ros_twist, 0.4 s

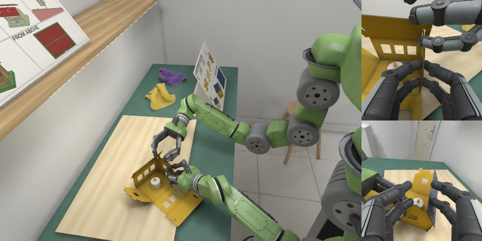R 582 -77 144, 31 88 -35, 94 -25 23, 32, tips 18 -24 147, 18 24 147, -18 24 147, -18 -24 147. L 544 -64 64, 77 -48 -41, -51 -86 6, 0, tips 19 7 146, 18 -5 146, -18 -7 146, -18 5 146. Base. Camera 329 525 816, 21 -76 -62, -97 -22 -5

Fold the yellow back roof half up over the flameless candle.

right_twist: {linear: {x: -0.009, y: 0.002, z: -0.007}, angular: {x: -0.05, y: -0.22, z: 0.08}}
right_gripper: {position: 0.032}
right_thumb: {thumb_x: 0.000, thumb_y: 0.000, thumb_z: 0.000}
right_index: {index_x: 0.000, index_y: 0.000, index_z: 0.000}
right_middle: {middle_x: 0.000, middle_y: 0.000, middle_z: 0.000}
right_ring: {ring_x: 0.000, ring_y: 0.000, ring_z: 0.000}
left_twist: {linear: {x: 0.000, y: 0.000, z: 0.000}, angular: {x: 0.00, y: 0.00, z: 0.00}}
left_gripper: {position: 0.000}
left_thumb: {thumb_x: 0.000, thumb_y: 0.000, thumb_z: 0.000}
left_index: {index_x: 0.000, index_y: 0.000, index_z: 0.000}
left_middle: {middle_x: 0.000, middle_y: 0.000, middle_z: 0.000}
left_ring: {ring_x: 0.000, ring_y: 0.000, ring_z: 0.000}
cmd_vel: {linear: {x: 0.000, y: 0.000}, angular: {z: 0.000}}
